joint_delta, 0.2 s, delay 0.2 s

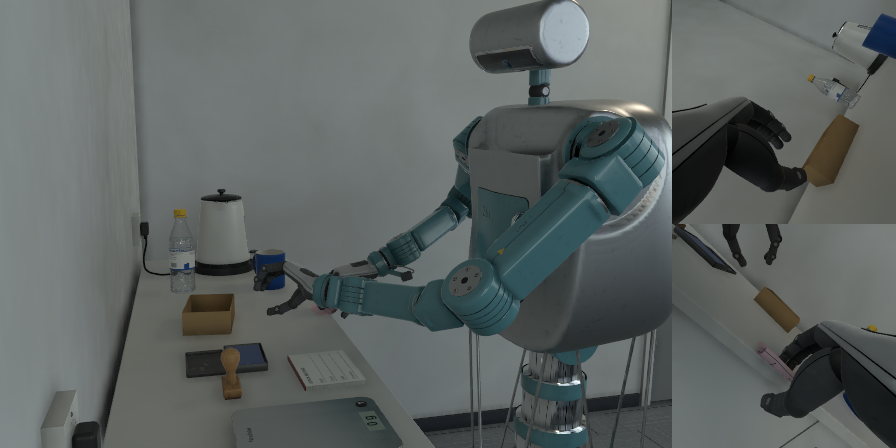R joints -35 55 -3 126 -29 -31 79, 371 -347 2, 43 0 -90, 90 -1 43, 44, tips 15 17 124, 21 76 125, 5 77 126. L joints 51 1 -79 70 -63 -23 93, 550 -184 85, 68 -45 -58, -27 58 -76, 40, tips 15 -20 125, 21 -74 125, 4 -74 125. Torso joints 323. Camera 719 1109 454, -23 -96 -16, -97 24 0

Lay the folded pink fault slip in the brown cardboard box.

R503191625408179779572500t500500500i500500500m499500499 L499500501499497501502501t500500500i500499499m500500500
